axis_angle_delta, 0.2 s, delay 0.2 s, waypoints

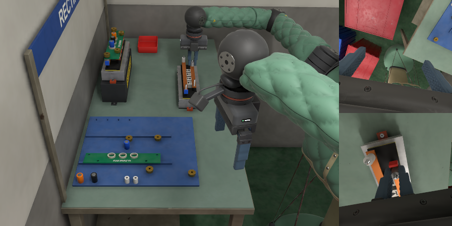R 456 -606 95, 0 -1 -100, -98 20 0, 13. L 606 208 368, 0 0 -100, 0 -100 0, 110. Base. Camera 853 729 876, -17 -77 -61, -98 21 2

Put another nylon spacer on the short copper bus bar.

right position: 0.1 0.0 -0.1; rotation: 0.55 0.84 -0.01 0.4; gripper: 1.9
left position: 0.0 0.0 0.0; rotation: -0.68 -0.73 0.03 0.1
base: 0.0 0.0 0.0
